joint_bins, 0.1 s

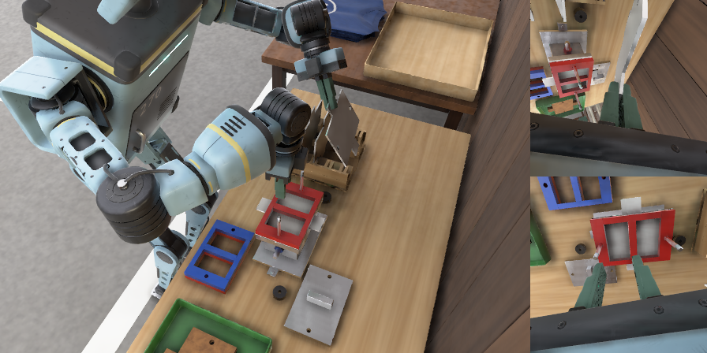R joints 119 34 -88 99 -84 95 -120, 497 -148 247, 0 -1 -100, -10 99 -1, 36. L joints 79 33 -40 120 60 -88 -31, 521 96 287, 49 -48 -73, 85 6 52, 3. Torso joints 441. Base. Camera 714 -720 1005, -27 59 -77, 92 39 -2

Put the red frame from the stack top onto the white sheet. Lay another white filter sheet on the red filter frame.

132 134 131 130 131 133 117 84 128 119 115 137 98 130 137 0 128 128 128 128
